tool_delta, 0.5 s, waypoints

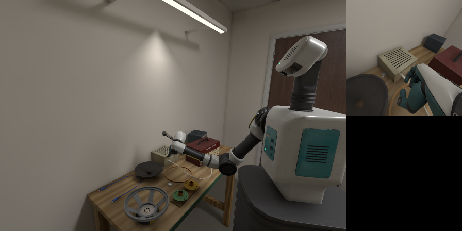R -30 523 1034, -41 91 5, 21 4 98, 10, tips 17 29 106, 18 65 108, 6 44 74, -10 40 66, -21 39 60. Base. Camera 646, 0 22 98, 100 0 0

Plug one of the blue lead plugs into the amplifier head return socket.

R522480499509497472499t500499500i500500500m500500500r500500500l500500500 B500500500
